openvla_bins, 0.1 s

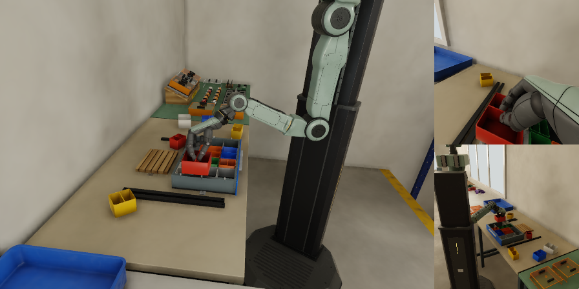R -77 45 1074, -14 99 4, -99 -14 6, 0, tips 19 48 148, 30 65 149, 8 64 150, -13 52 68. Base. Camera 653, 4 -90 -43

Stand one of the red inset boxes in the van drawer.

134 127 137 128 128 128 0 128 128 128 128 128 128 128 128 128 128 128 128 128 128 128
